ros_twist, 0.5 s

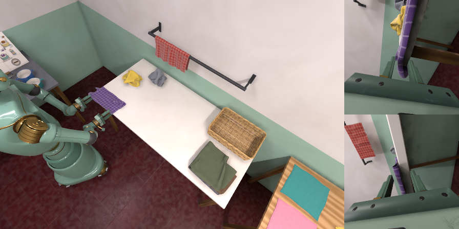R 478 -126 0, 100 0 -3, -3 -1 -100, 46. L 472 130 -1, 100 0 -5, -5 0 -100, 34. Base. Camera 197 -981 1288, 42 29 -86, 64 -77 6

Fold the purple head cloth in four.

right_twist: {linear: {x: 0.008, y: 0.001, z: 0.013}, angular: {x: 0.00, y: 0.00, z: 0.00}}
right_gripper: {position: 0.014}
left_twist: {linear: {x: 0.008, y: -0.001, z: 0.012}, angular: {x: 0.00, y: -0.01, z: 0.00}}
left_gripper: {position: 0.014}
cmd_vel: {linear: {x: 0.000, y: 0.000}, angular: {z: 0.000}}
